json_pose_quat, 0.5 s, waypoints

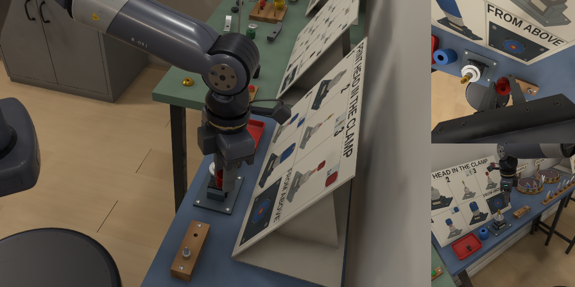R 472 -385 126, 0 -1 -100, -6 -100 1, 27. Camera 231 -827 638, 34 68 -65, 91 -42 3
{"arm": {"position": [0.472, -0.385, 0.126], "rotation": [0.004, 1.000, -0.029, 0.002], "gripper": 0.027}}

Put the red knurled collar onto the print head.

{"arm": {"position": [0.498, -0.320, 0.143], "rotation": [0.003, 0.986, 0.168, 0.001], "gripper": 0.001}}
